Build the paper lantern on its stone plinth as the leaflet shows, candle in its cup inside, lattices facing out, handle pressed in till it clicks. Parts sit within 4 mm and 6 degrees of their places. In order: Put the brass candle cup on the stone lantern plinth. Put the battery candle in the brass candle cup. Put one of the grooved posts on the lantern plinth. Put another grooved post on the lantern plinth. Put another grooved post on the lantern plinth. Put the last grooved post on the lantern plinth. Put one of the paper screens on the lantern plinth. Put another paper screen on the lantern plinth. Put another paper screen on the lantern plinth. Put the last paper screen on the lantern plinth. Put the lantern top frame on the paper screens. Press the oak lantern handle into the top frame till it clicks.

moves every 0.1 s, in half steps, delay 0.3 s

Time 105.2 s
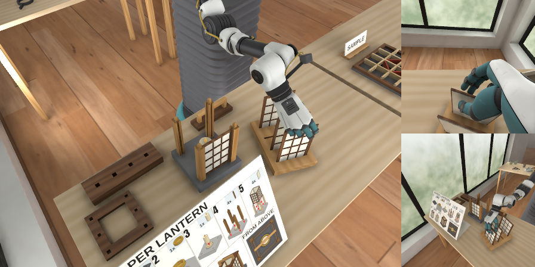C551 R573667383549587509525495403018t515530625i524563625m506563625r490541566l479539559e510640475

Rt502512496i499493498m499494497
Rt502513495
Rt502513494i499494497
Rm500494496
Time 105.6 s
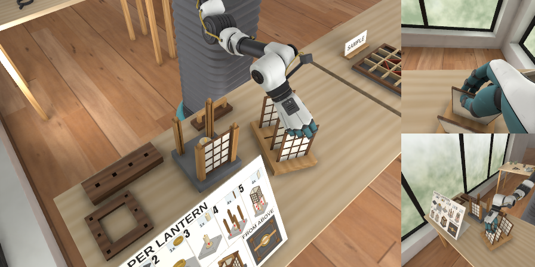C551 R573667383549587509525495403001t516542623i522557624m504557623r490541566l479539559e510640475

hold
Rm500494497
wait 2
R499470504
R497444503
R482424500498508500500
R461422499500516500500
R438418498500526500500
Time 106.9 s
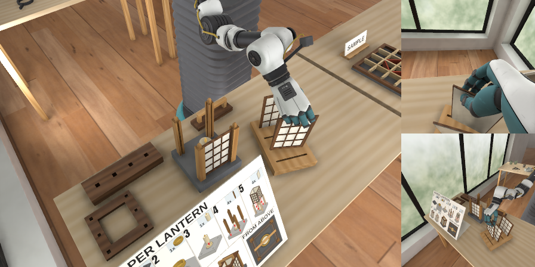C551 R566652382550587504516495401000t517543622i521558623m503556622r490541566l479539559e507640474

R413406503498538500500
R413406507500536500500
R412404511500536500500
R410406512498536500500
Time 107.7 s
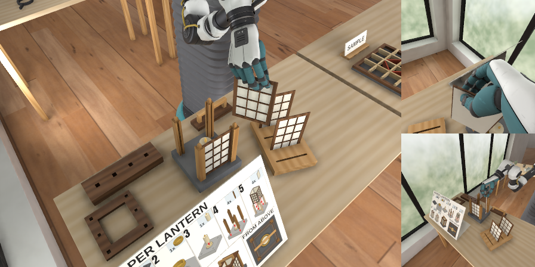C551 R532617382545586477467493406000t517543622i521558623m503556622r490541566l479539559e493635467

R390496459498538502500
R391508455498538502500
R401508459497534503500
R424512472497526503500
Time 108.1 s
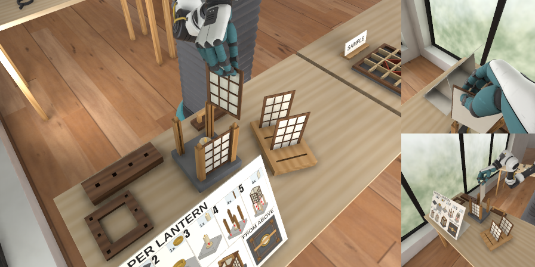C551 R511606378537586465443491418000t517543622i521558623m503556622r490541566l479539559e485629463

R451516484498518502500
R478514495
hold
hold
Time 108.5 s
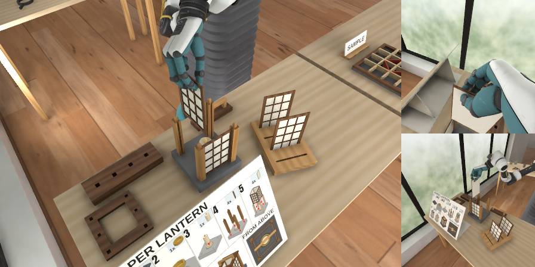C551 R491609370527586457426489433000t517543622i521558623m503556622r490541566l479539559e475626462

hold
hold
hold
hold
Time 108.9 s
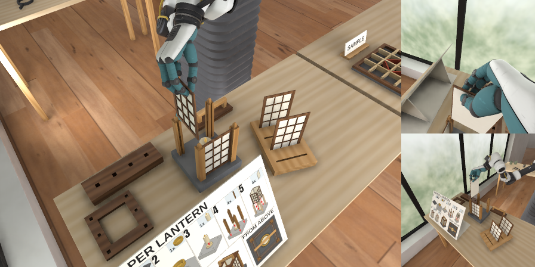C551 R488611369525586456424489436000t517543622i521558623m503556622r490541566l479539559e474626462

hold
R501496504498500500500
R503498505497498503500
R501502506497496503500
R501506506
R499508504
R501510504
R501510504
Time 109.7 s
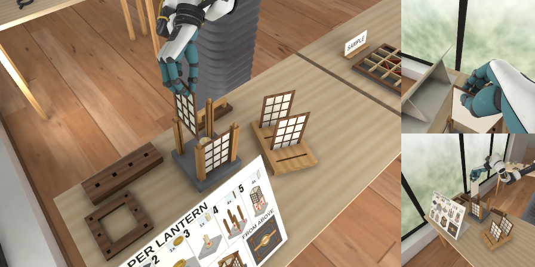C551 R489612369524586455425487435000t517543622i521558623m503556622r490541566l479539559e473627463

R501508504
R501508504
R501508504
R501508504
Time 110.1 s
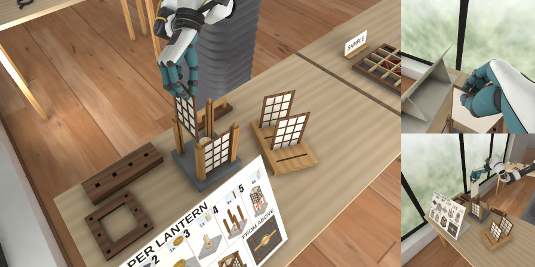C551 R488614369524586455425487435000t517543622i521558623m503556622r490541566l479539559e471629464

R501508504
R500508502
R500508502
R499508504
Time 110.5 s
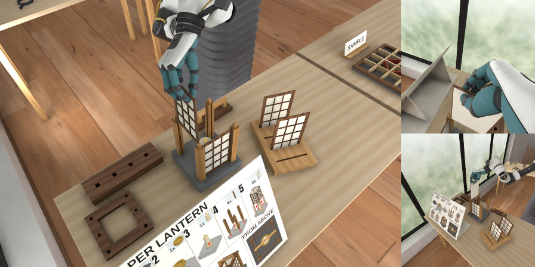C551 R489617369524586455425487435000t517543622i521558623m503556622r490541566l479539559e470630465

R501504504
hold
hold
R501496504
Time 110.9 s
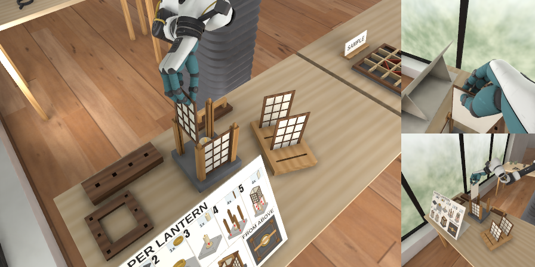C551 R488619369524586455425487435000t517543622i521558623m503556622r490541566l479539559e469631466

hold
R499506504
R499526504
R500548502
R500562502
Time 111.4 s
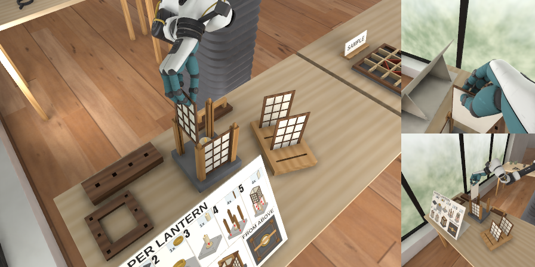C551 R489620369524586455425487435000t517543622i521558623m503556622r490541566l479539559e469631466

R500566502
R501568504
R501568504
R501568504
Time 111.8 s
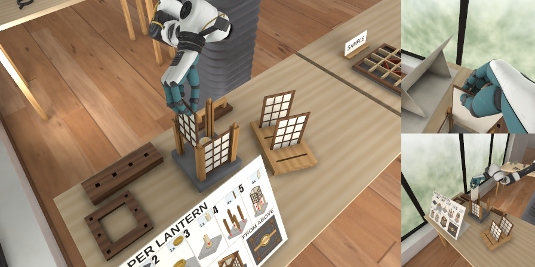C551 R488630369524586455425487435000t517543622i521558623m503556622r490541566l479539559e466634469

R501568504
R501568504
R499562504
R498552502
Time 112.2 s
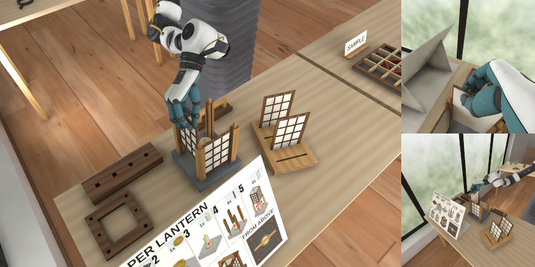C551 R489644369524586455425487435000t517543622i521558623m503556622r490541566l479539559e464639473

R500538502
R500526502
R501516504
R501506504
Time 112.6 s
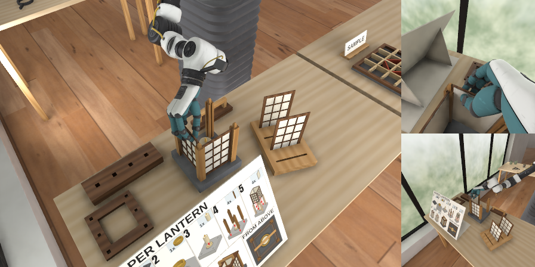C551 R488656369524586455425487435000t517543622i521558623m503556622r490541566l479539559e463644477

hold
hold
Rt501510496i500494498m500496498
R500492502t500504498i500498499m500498499
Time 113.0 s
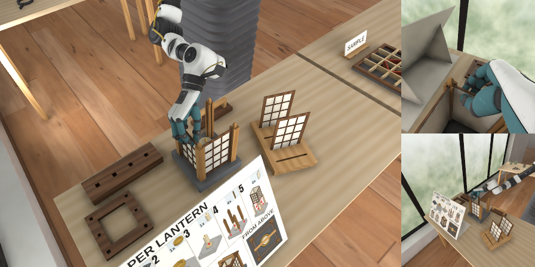C551 R488659369524586455425487435000t517543622i521558623m503556622r490541566l479539559e464645478

R500472502t500499500i500501500m500501500
R503450503t500498500i500502500m500502500
R508438506501498504500
R517442511506494507500
R535454519511484512500
R555468525516478515500i500499500
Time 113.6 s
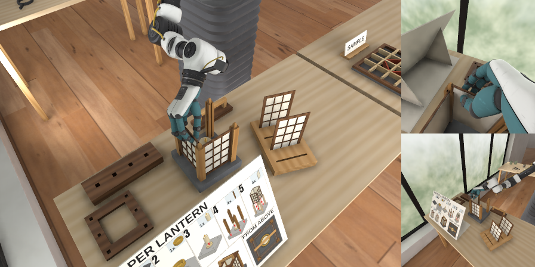C551 R489654369524586455425487435003t517540622i522560624m503557622r490541566l479539559e463644477

R570478529518472518500i500497500
R583482531521470520500m501491496
R584482528520472524500t500495501i500499500m502493498
R581482523518472527500t499493502i501503501m502501502
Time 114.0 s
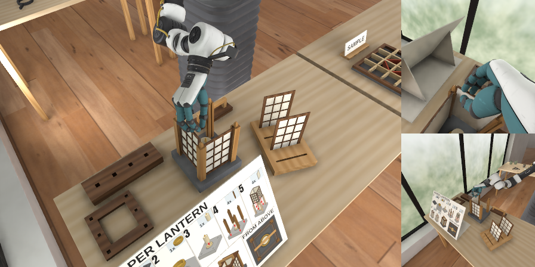C551 R495646372520591464434486427010t517540622i522560624m501570626r490541566l479539559e468642474

R582486520516472527500t499492502i502504501m502504503
R582490520516472527500i502504501m502504502
R582496520514472528500t499496501m502503501
R582504520512472528500
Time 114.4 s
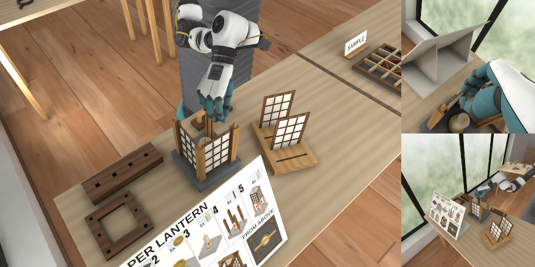C551 R511644378511597480452488413009t516536623i522559624m504559623r490541566l479539559e486642472

R582512520510472528500i500501501
R582516520510472528500
R581518523508472527500
R577520526506472527500
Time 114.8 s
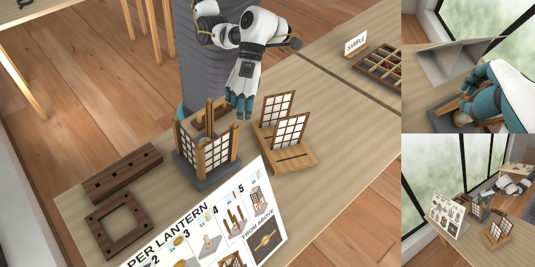C551 R527645381495599491471490405017t515531624i524562625m506562625r490541566l479539559e505639472

R576520526504470528500
R574520527502470528500
R574518528502470528500
R570518529500472527500
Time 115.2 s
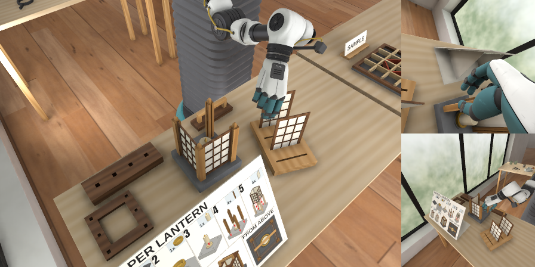C551 R541649385478597494491492401017t515531625i524563626m506562625r490541566l479539559e519636476

R566518530499472525500
R559520528497474523500
R544522521498480519500
R530524516499486513500
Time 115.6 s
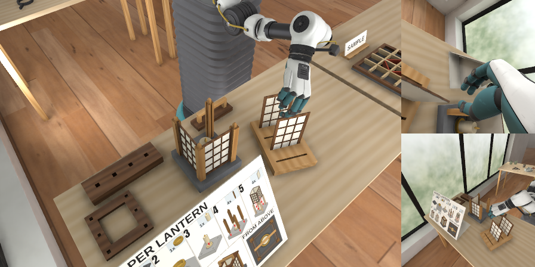C551 R555653390461592489513494401017t515531625i524563626m506562625r490541566l479539559e529635482

R514516509
hold
hold
hold
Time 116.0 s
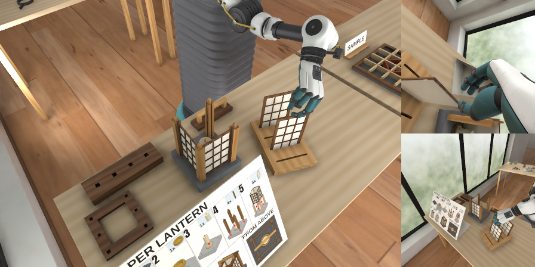C551 R563658393453587483526495403017t515531625i524563626m506562625r490541566l479539559e534635486

hold
R498514502
R497532503
R497544505
R499536504
R501520504
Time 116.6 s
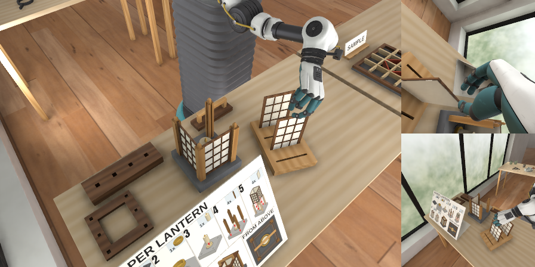C551 R563659393453587483526495404017t515531625i524563626m506562625r490541566l479539559e534635487

hold
hold
hold
R498496502t501511498i498493498m499493497
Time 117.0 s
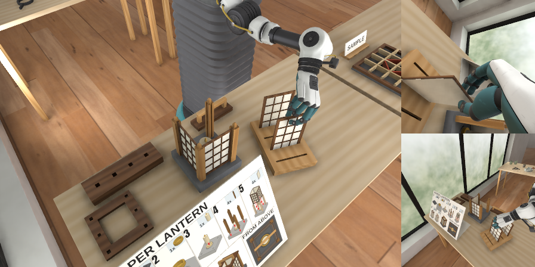C551 R563666393453587483526495403017t515531625i524563626m506562625r490541566l479539559e533638488

Rt501513497
Rt502513497i498493498
Rt502512497i499493498m499494497
Rt502513495i499493497
Rt502514495m499494497
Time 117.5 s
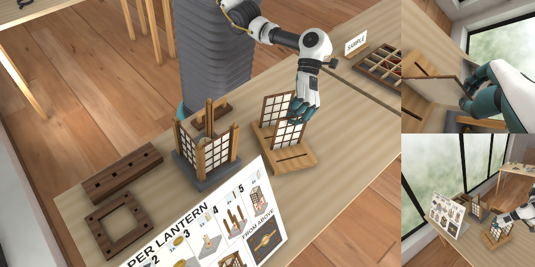C551 R563667393453587483526495403005t516538623i522558624m506557623r490541566l479539559e532638488

Rt502513494
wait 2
R501474504
R498452502
R496436501500494500500
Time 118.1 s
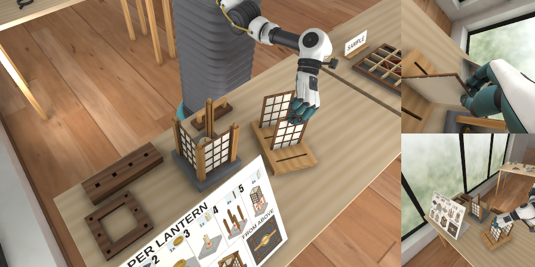C551 R563667393453587483526495404000t516542622i521556624m504557622r490541566l479539559e532638488

R487440499500488502500
R478444495502478502500
R472446492502472502500
R465446489502466500500
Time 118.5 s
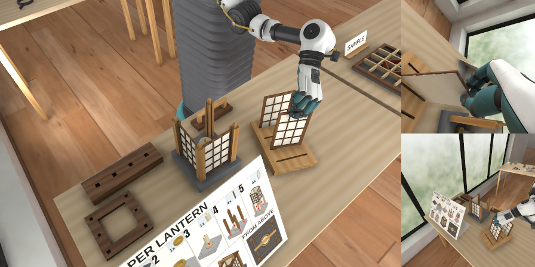C551 R562659393453587482528495404000t517542622i521557624m504556622r490541566l479539559e533637487

R463446492502464502500
R460446497502466502500
R463448500505470503500
R470458503505478503500
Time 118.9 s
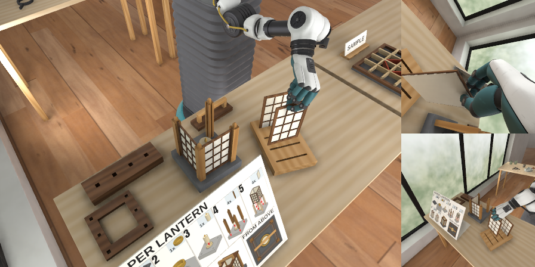C551 R557649390457587474546497411000t517542622i521557624m504556622r490541566l479539559e529639485

R479468505503484503500
R489482505
R495492505500496500500
hold
